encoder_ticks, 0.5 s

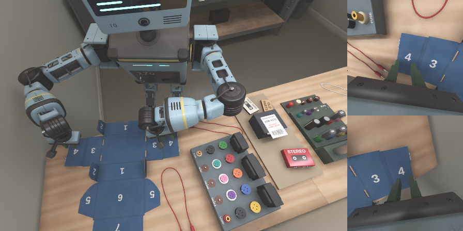R joints 112 57 -83 105 74 -105 37, 508 -372 73, 3 -30 -95, 14 -94 30, 21. L joints 126 17 -100 101 97 -99 89, 450 89 75, -4 30 -95, 10 -95 -31, 30. Torso joints 399. Base. Camera 744 155 795, -50 -6 -86, -6 100 -3
3326,2696,1102,3238,2894,857,2468,21,3484,2247,913,3201,3150,918,3060,30,399,0,0,2048

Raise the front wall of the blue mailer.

3267,2859,1162,3393,3064,980,2481,0,3458,2157,945,3138,3106,985,2865,30,400,0,0,2048
